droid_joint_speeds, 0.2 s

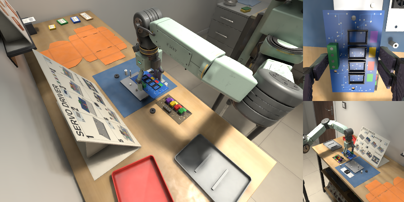R joints -20 110 80 106 68 94 -3, 597 -274 112, 0 1 -100, -100 -8 0, 85. Torso joints 618. Base. Camera 870 101 564, -38 -50 -78, -80 60 1

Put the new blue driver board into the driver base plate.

[0.67, 0.03, 0.22, -0.50, 0.05, -0.03, -0.13, 0.37, 0.000, 0.000, 0.000, 0.00]
